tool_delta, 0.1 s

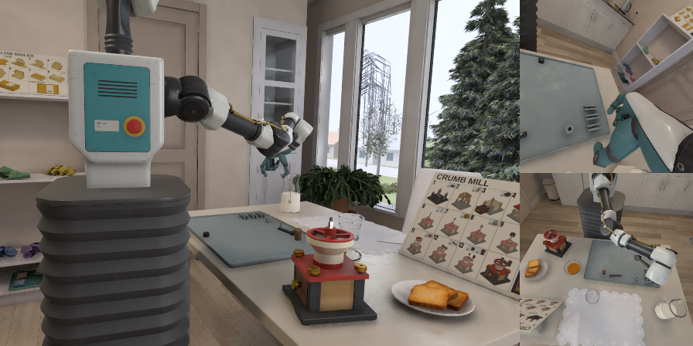R 66 198 1501, -1 100 -3, -98 -1 21, 39, tips 15 9 118, 15 83 118, 6 44 74, -10 41 66, -21 39 59. Base. Camera 1143, 0 12 99, 100 -3 0

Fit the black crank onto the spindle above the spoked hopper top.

R531484530500500482487t501511489i501491490m500500500r500500499l500500500 B500500500
